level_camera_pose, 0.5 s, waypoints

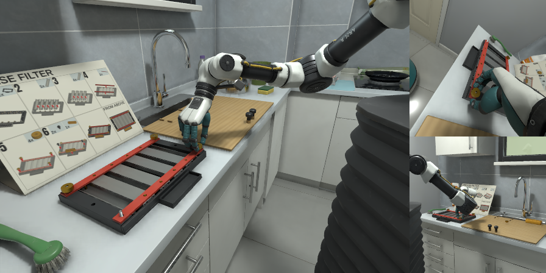R -26 312 614, 0 100 1, -57 1 -82, 27, tips 15 26 124, 24 68 125, 6 68 125, -10 40 65, -21 39 60. Base. Camera 359, -1 43 91, 100 2 0
R494578403500600501443501418027t500500500i500500500m500500500r500500500l500500500 B500500500

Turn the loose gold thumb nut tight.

R493578403500600500498500400027i500499500
